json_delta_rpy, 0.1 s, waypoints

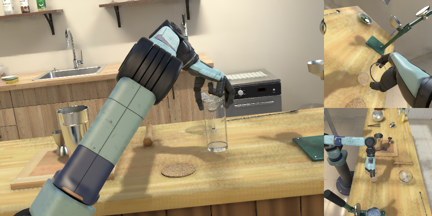R 406 511 173, 1 0 -100, 100 0 1, 56, tips 15 11 125, 24 82 126, 6 82 125, -10 40 57, -21 40 52. Camera 288 -679 469, -3 97 -24, 99 0 -11

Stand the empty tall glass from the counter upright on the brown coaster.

{"arm": {"position": {"x": -79.6, "y": -33.7, "z": -2.0}, "rotation": {"roll": -0.2, "pitch": 0.4, "yaw": 0.0}, "grip": 0.43, "thumb": {"thumb_x": 0.9, "thumb_y": 28.0, "thumb_z": -5.0}, "index": {"index_x": -1.3, "index_y": -15.5, "index_z": -2.0}, "middle": {"middle_x": -0.2, "middle_y": -14.7, "middle_z": -3.4}, "ring": {"ring_x": -0.3, "ring_y": 1.3, "ring_z": -0.7}, "little": {"little_x": 0.7, "little_y": -0.6, "little_z": 0.5}}}
